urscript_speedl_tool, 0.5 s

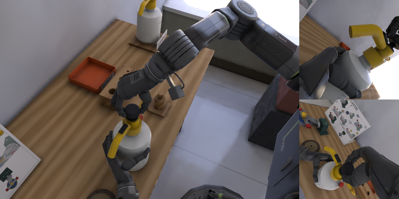R -14 535 391, 1 100 0, -99 1 -11, 35, tips 16 22 124, 24 71 125, 6 72 125, -10 43 56, -22 42 51. L -21 690 377, 42 0 91, 91 1 -42, 96, tips 15 17 120, 21 -115 119, 5 -115 121, -12 -114 117, -29 -106 100. Base. Camera 821, 5 78 63, 100 -6 0

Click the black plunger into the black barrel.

speedl(in_tool([0.000, 0.000, 0.005, 0.00, 0.00, 0.00]), a=5) # right
rq_move(148) # right
set_thumb([-0.003, -0.059, 0.017]) # right
set_index([0.004, 0.032, 0.007]) # right
set_middle([0.001, 0.034, 0.010]) # right
set_ring([0.000, 0.000, 0.000]) # right
set_little([0.000, 0.000, 0.000]) # right
speedl(in_tool([0.000, 0.000, 0.000, 0.00, 0.00, 0.00]), a=5) # left
rq_move(0) # left
set_thumb([0.002, 0.015, -0.005]) # left
set_index([0.000, -0.010, -0.006]) # left
set_middle([0.000, -0.012, -0.006]) # left
set_ring([0.000, -0.010, -0.005]) # left
set_little([0.000, -0.008, -0.006]) # left
set_base([0.000, 0.000, 0.000])
